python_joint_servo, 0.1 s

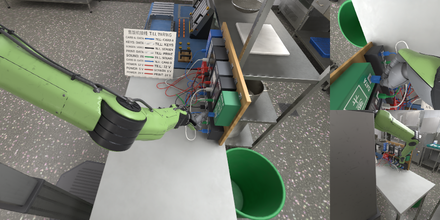R joints -38 66 72 -15 -87, 304 -715 1019, 74 -66 -12, -11 6 -99, 0, tips 14 37 125, 17 52 126, 6 44 65, -10 41 58. Torso joints 931. Base. Camera -161 -592 1628, 60 8 -79, 16 -99 2
arm.servo_j([-0.667, 1.143, 1.261, -0.259, -1.524])
arm.gripper.move(0.000)
arm.move_thumb(0.014, 0.037, 0.125)
arm.move_index(0.017, 0.052, 0.126)
arm.move_middle(0.006, 0.044, 0.065)
arm.move_ring(-0.010, 0.041, 0.058)
torso.move(0.931)
base.move(0.000, 0.000, 0.000)

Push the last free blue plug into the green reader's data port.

arm.servo_j([-0.645, 1.134, 1.229, -0.239, -1.545])
arm.move_thumb(0.016, 0.054, 0.119)
arm.move_index(0.019, 0.036, 0.120)
arm.move_middle(0.006, 0.045, 0.063)
arm.move_ring(-0.010, 0.042, 0.056)
